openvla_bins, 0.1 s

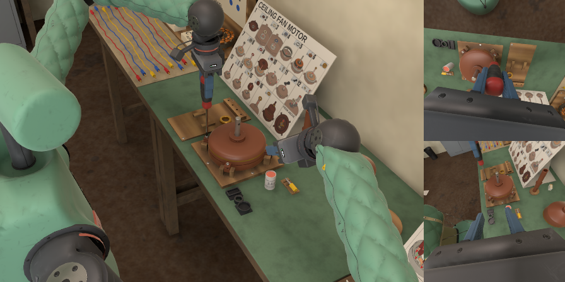R 155 12 1093, -34 5 94, 90 -29 34, 46. L -15 -137 1315, 0 76 65, -33 -61 72, 29. Camera 963, -1 -76 -65

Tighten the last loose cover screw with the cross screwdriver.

128 128 128 128 128 128 108 128 129 128 128 94 99 0
